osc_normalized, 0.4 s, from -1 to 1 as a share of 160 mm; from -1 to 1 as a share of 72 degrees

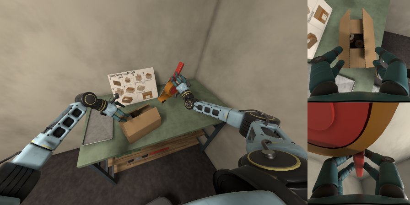R 665 -434 350, 93 -1 37, -16 88 44, 15, tips 18 -16 130, 19 16 130, -19 16 131, -19 -15 131. L 587 -36 230, 11 -62 -78, -99 -17 0, 73, tips 19 45 131, 19 -44 131, -19 -45 131, -19 45 131. Base. Head -23 43. Camera 132 -36 708, 67 -29 -68, -40 -92 0

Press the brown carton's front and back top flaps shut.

[0.011, 0.013, -0.004, 0.001, 0.000, 0.005, 0.99, 0.007, -0.002, 0.000, -0.006, -0.001, -0.006, -0.006, 0.000, -0.007, -0.006, -0.001, 0.002, 0.008, -0.005, -0.007, -0.004, -0.001, 0.003, -0.31, 0.000, 0.000, 0.000, 0.000, 0.000, 0.000, 0.000, 0.000, 0.000, 0.000, 0.000, 0.000, 0.000, 0.000, 0.000, 0.000, 0.000]
